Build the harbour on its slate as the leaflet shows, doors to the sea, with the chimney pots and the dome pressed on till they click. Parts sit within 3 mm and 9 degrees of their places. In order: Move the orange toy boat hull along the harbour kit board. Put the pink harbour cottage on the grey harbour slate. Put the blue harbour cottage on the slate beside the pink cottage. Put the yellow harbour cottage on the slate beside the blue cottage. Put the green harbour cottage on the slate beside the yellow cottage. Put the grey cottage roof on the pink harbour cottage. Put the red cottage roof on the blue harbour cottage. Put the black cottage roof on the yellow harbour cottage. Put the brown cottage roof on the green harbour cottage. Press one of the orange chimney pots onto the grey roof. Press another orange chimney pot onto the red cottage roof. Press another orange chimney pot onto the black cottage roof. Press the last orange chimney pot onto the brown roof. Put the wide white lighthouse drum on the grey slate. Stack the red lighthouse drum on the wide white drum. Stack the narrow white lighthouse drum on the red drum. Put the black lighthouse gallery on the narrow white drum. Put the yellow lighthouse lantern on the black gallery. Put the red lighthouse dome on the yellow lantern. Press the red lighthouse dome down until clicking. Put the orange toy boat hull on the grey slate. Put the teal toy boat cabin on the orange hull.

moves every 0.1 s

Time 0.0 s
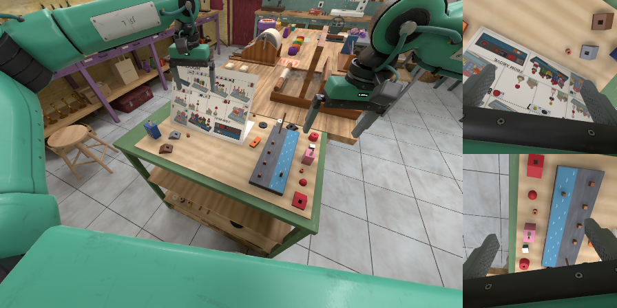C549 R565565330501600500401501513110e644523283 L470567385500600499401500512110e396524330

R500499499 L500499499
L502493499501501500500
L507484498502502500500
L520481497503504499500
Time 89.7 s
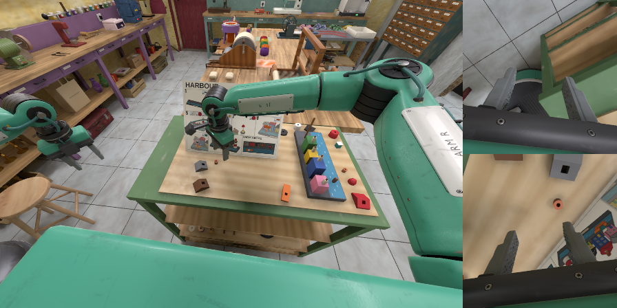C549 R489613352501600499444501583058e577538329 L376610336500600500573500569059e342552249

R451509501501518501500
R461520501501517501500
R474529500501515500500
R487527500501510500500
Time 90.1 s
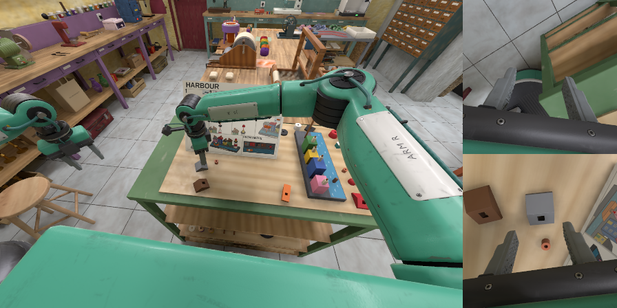C549 R471621352501600500467501594058e559543330 L376610336500600500573500569059e342552249

R497519500500505501500
R501510499500502501500
hold
hold
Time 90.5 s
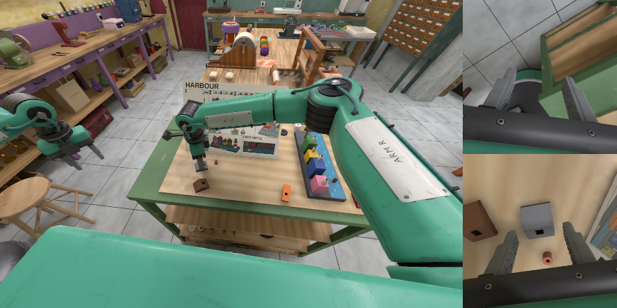C549 R470627352500600499471501596058e557547330 L376610336500600500573500569059e342552249

hold
R500506498
R500513497501500501500
R500516498
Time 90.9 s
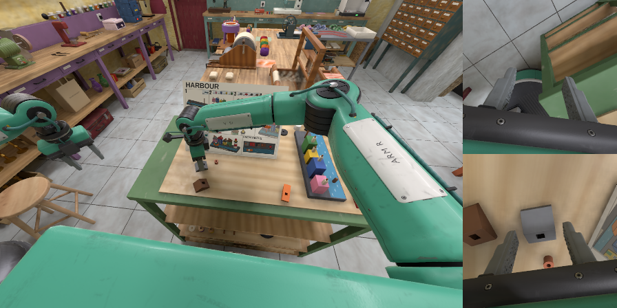C549 R469630352500600500471500596058e557548330 L376610336500600500573500569059e342552249

R501514499e495506500
R501510499
R501505499500500500460
R501502499500500500460
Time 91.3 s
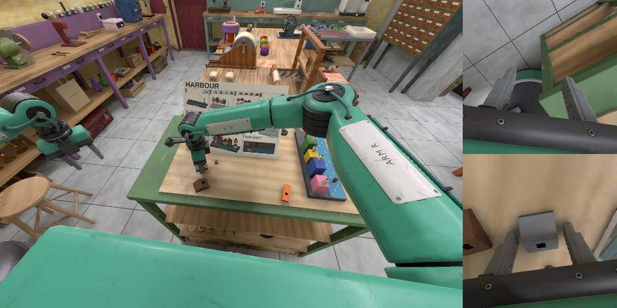C549 R469634352500600500471500596049e556550330 L376610336500600500573500569059e342552249

R501501499500500500460
R501500499500500500490
R501500499500500500490
R501500499500500500490
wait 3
R501489499500502500500
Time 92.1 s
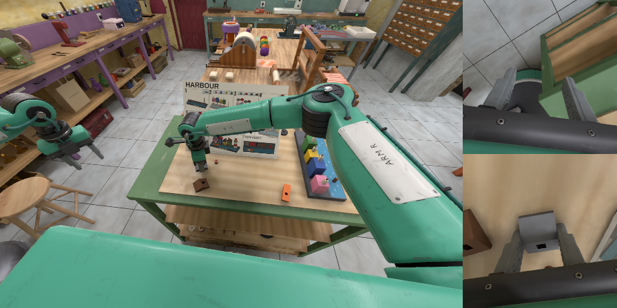C549 R469634352500600500471500596041e556550330 L376610336500600500573500569059e342552249

R502477498500505500500
R504464498500511500500
R508458497500516500500
R513456495500518500500
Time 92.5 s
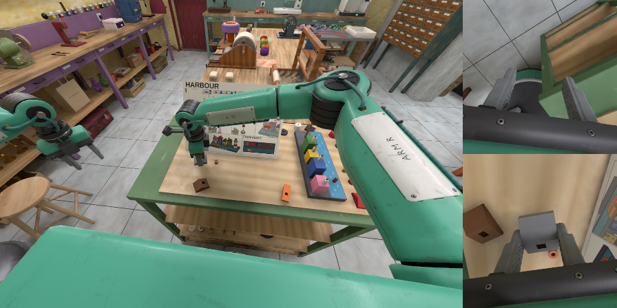C549 R471621351499600500486500599041e560542330 L376610336500600500573500569059e342552249

R519458493500518500500
R526462492500518499500
R532466491500519499500
R536472490499519500500
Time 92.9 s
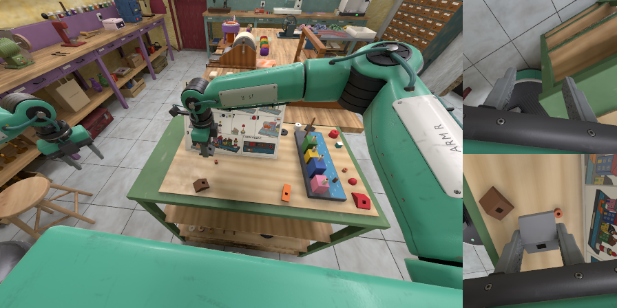C549 R481604349500600501515499599041e571530327 L376610336500600500573500569059e342552249

R540478489499519500500
R543483488499518500500
R544487488500518500500e538484487
R545492488500519499500
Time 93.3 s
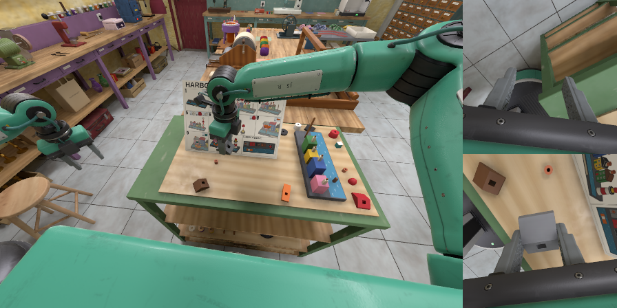C549 R499597344499600501542499591041e589522322 L376610336500600500573500569059e342552249

R545494487500519499500
R545497487499518500500
R545498488499518500500
R546499488499519500500
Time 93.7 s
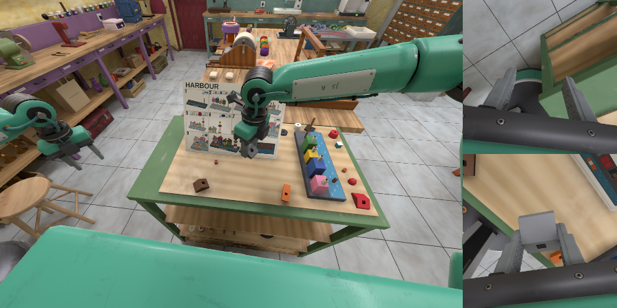C549 R519595340500600501566500575041e607519315 L376610336500600500573500569059e342552249

R545499487500519500500
R545499487500518499500e535496475
R545500487500518499500e534497473
R545499488500519500500e536500470
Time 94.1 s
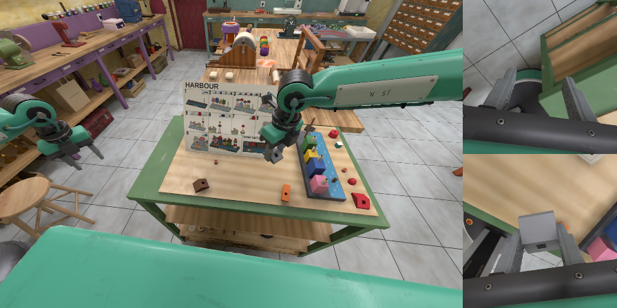C549 R538595335500600501584499554041e624518303 L376610336500600500573500569059e342552249

R545499488500519500500e535503469
R545499488499518500500e533504468
R545499488499518500500
R545499488500518499500
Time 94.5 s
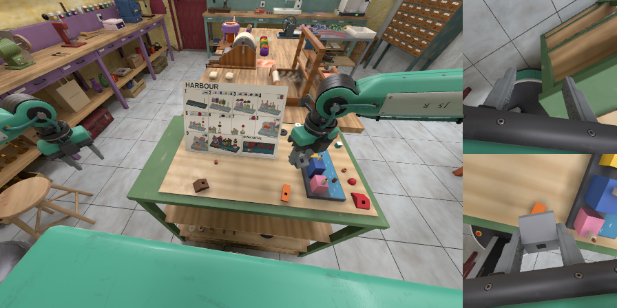C549 R558595330499600501596500528041e640520288 L376610336500600500573500569059e341552249

R545500487500519499500
R543502488500518500500
R540506489500517500500
R530510492500514499500e515510476
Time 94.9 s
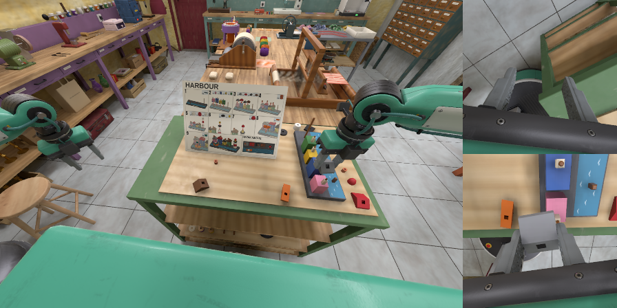C549 R577597326500600501600500501041e652526272 L376610336500600500573500569059e341552250

R518513495500510499500e507506488
R508512497500506500500
R503510498500503500500
R501507499
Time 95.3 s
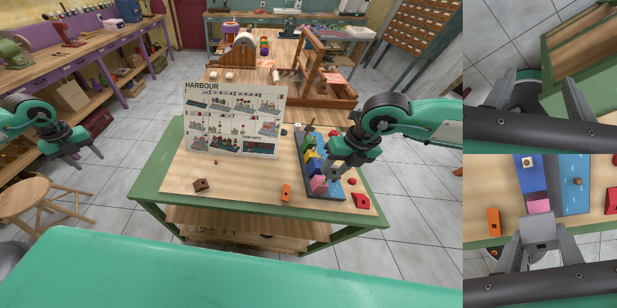C549 R582602324500600501599500490041e655529268 L376610336500600500573500569059e341552250

R500505499
hold
hold
hold
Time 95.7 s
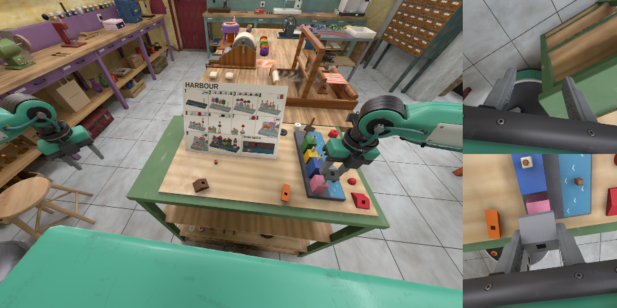C549 R582603325500600501599500490041e654529269 L376610336500600500573500569059e341552250

R501505501500501500500
R502510502
R501512501500501500500
R501511500
